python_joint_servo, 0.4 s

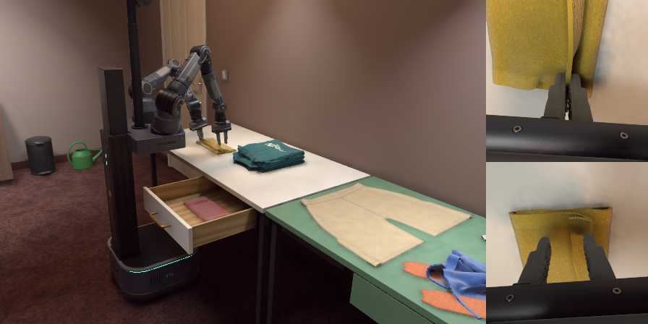R joints -36 61 -31 109 23 17 86, 438 -99 845, 9 1 -100, -100 1 -9, 35. L joints 21 63 32 119 -109 48 6, 414 125 821, 22 0 -98, -98 1 -22, 3. Torso joints 591. Base. Camera -693 -1946 1491, 54 77 -33, 82 -56 2
right.servo_j([-0.626, 1.056, -0.545, 1.910, 0.409, 0.289, 1.495])
right.gripper.move(0.035)
left.servo_j([0.370, 1.105, 0.558, 2.083, -1.898, 0.846, 0.106])
left.gripper.move(0.003)
torso.move(0.591)
base.move(0.000, 0.000, 0.000)

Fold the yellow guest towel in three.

left.servo_j([0.407, 1.180, 0.530, 2.251, -2.405, 1.045, 0.503])
left.gripper.move(0.002)
